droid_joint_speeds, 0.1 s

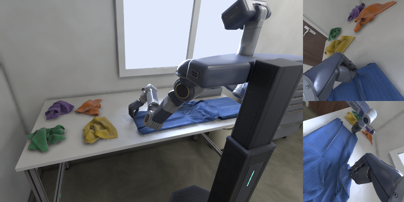R joints 32 58 -62 73 78 -76 -59, 558 -95 927, 13 1 -99, 11 99 2, 0, tips 15 39 124, 22 51 126, 3 48 126, -12 47 121, -28 49 109. L joints 27 38 -45 69 -13 -101 94, 540 339 827, 1 3 -100, -7 -100 -3, 0, tips 15 -44 123, 22 -51 126, 3 -48 126, -13 -47 122, -27 -49 109. Torso joints 602. Base. Camera -480 598 1491, 83 -32 -46, -34 -94 4

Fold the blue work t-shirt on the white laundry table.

[0.26, -0.33, -0.19, 0.39, -0.22, 0.06, -0.23, 1.00, 0.000, 0.000, 0.000, 0.000, 0.000, 0.000, 0.000, 0.000, 0.000, 0.000, 0.000, 0.000, 0.000, 0.000, 0.000, 0.00, 0.00, 0.00, -0.01, 0.00, 0.00, 0.00, 1.00, 0.000, 0.000, 0.000, 0.000, 0.000, 0.000, 0.000, 0.000, 0.000, 0.000, 0.000, 0.000, 0.000, 0.000, 0.000, 0.000, 0.000, 0.000, 0.00]
